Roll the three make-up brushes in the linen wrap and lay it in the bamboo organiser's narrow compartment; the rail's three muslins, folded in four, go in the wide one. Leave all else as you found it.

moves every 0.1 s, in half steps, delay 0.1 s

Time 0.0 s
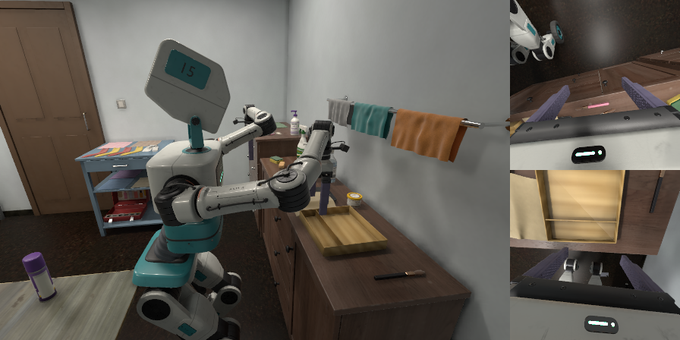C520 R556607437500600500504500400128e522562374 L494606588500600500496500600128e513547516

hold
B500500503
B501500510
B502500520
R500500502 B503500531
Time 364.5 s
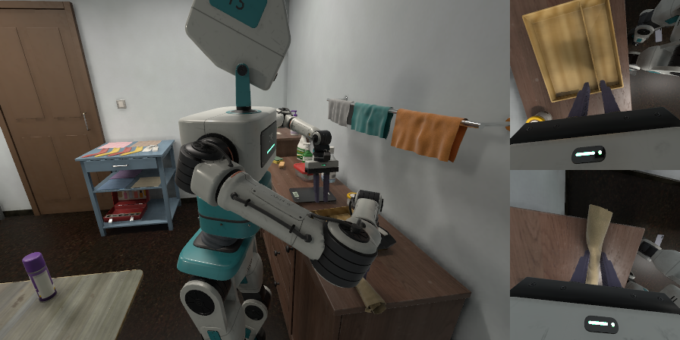C520 R575646387500600500401500488026e536567324 L570623473502598483401500487026e534545550

R492504499500500502500
hold
R500502500
hold
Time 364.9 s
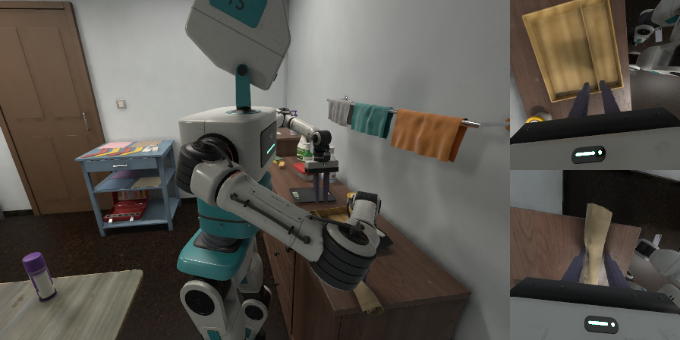C520 R574647387499600500401499488046e535567323 L570623473502598483401500487026e534545550

hold
hold
hold
hold
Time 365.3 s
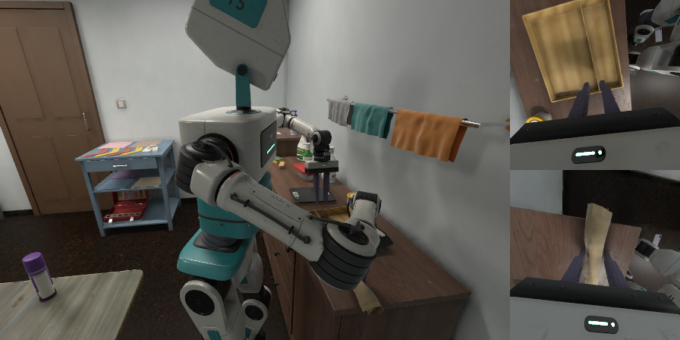C520 R574647387499600500401499488046e535567323 L570623473502598483401500487026e534545550

hold
hold
hold
hold
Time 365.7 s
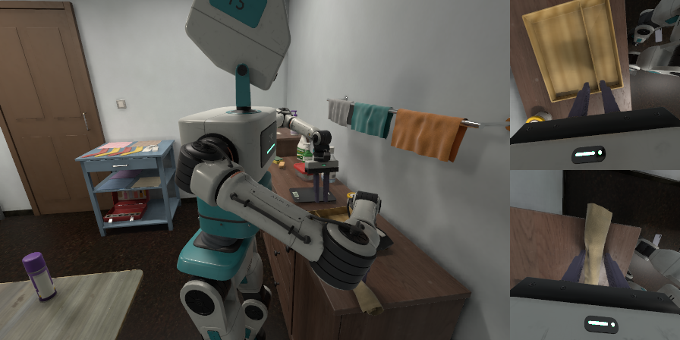C520 R574647387499600500401499488046e535567323 L570623473502598483401500487026e534545550

R500500498
R498500498 B500500502
R498500496 L498500502500498500500 B500500504
R498500496500502500500 L498500504 B500500506
R499500494 L497500506 B500500508
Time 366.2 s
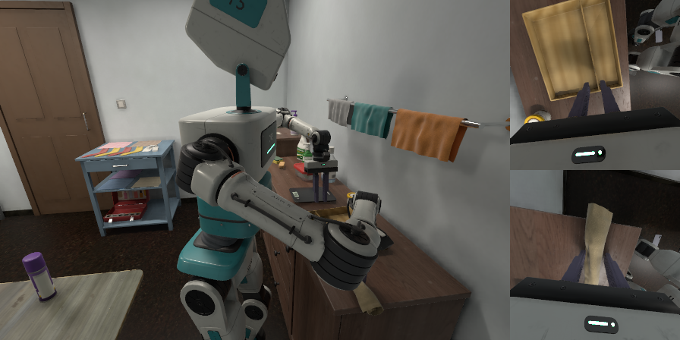C520 R574647387499600500401499487046e536567323 L569623474503598483401500485026e532545551

R497500492500502500500 L497500506500498500500 B500500510
R495500491500504500500 L495500506 B500500511
R495500489500504500500 L495500506 B500500513
R496500485500504500500 L497500506500498500500 B500500515
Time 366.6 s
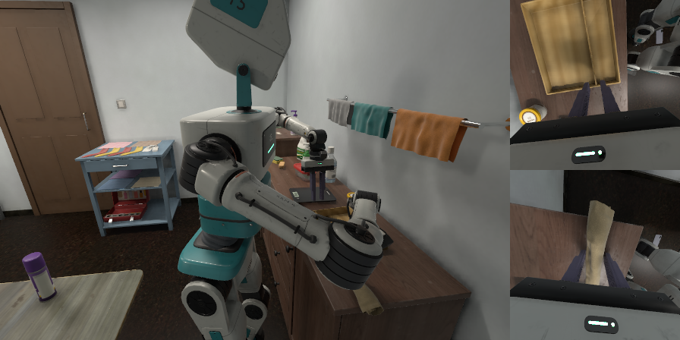C520 R574647388499600500401499486046e538567324 L567623478503598483402500481026e526544553

R494500481500506500500 L497500506 B500500516
R492500481500506500500 L498500504 B500500517
R492500479500506500500 L498500504 B500500519
R492500477500506500500 L498500504502498500500 B500500520
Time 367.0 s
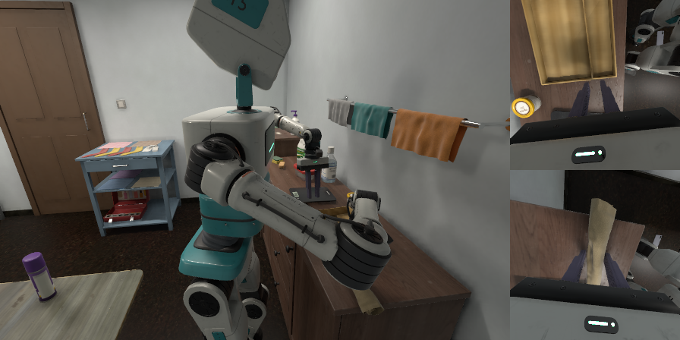C520 R575647389500600500401500485046e541567323 L563623484505598483403500475026e517544556

R491500475500506500500 L498500504 B500500521
R491500475500508500500e490490479 L498500502 B500500522
R491500473498510500500 L498500502 B500500523
R489500471498508502500 B500500523
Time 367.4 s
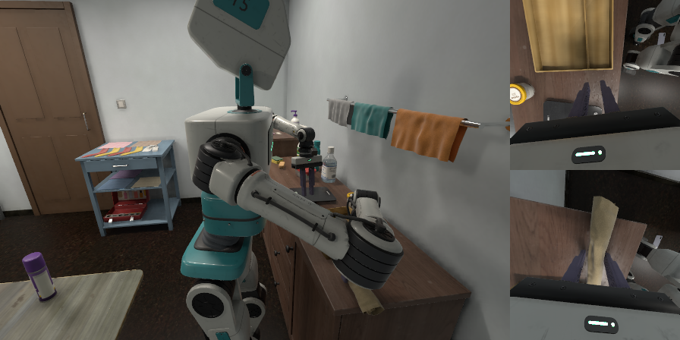C520 R575647390500600500401500484046e546565322 L558623490506599484405500468026e508544559

R487500468500508502500 L500500502500498500500 B500500523
R487500468500510500500 B500500523
R489500469500510500500 B500500523
R489500469500508500500 B500500523
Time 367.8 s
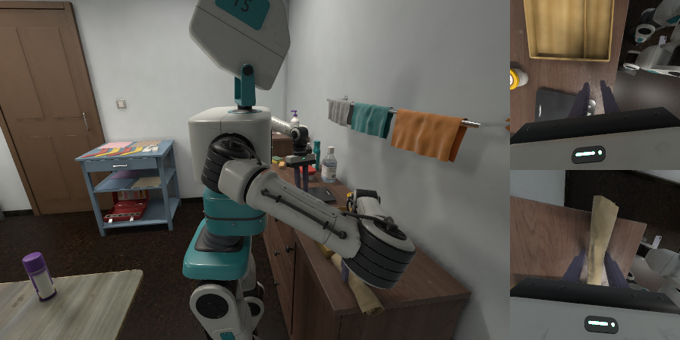C520 R575647390499600500401499484046e549565321 L553623496507599485408500460026e497544561

R489500469500508500500 B500500523
R489500469500510500500 B500500522
R489500471500510500500 B500500522
R489500471500508500500 B500500521
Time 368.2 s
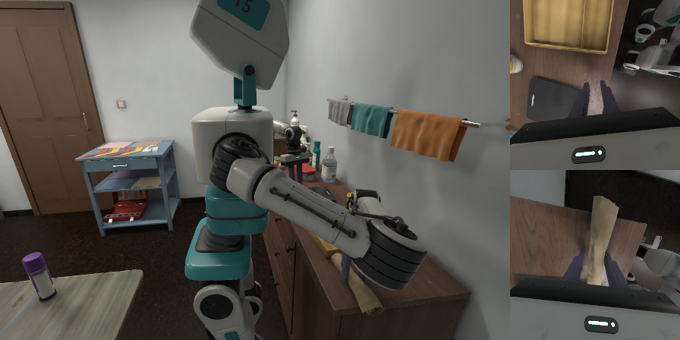C520 R575647390500600500401500484046e552564320 L548623502508599485411500454026e488544562

R489500471500508502500 L502500498 B500500520
R489502473500508502500 L502500496500502500500 B500500518
R491502475500508500500 L504500496 B500500517
R491500475500508500500 B500500516
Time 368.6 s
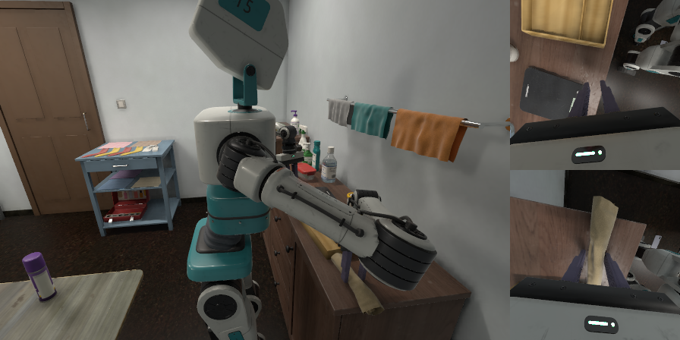C520 R575647390499600500401499485046e555563319 L544623505509599486414500449026e481544562

R491500475500506500500 L502500498 B500500514
R492500477500506500500 L504500496500502500500 B500500512
R494500481500506500500 L504500496 B500500511
R496500483498504500500 L504500496500502500500 B500500509
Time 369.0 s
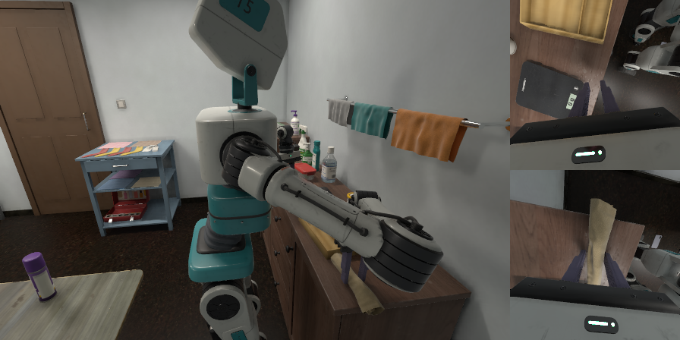C520 R575647389500600500401500485046e555563318 L541623507509599486415500447026e476544562

R496500485498504500500 L504500496 B500500507
R495500487500504500500 L504500496 B500500505
R495500489 L504500496500502500500 B500500503
R497500494500502500500 L506500497
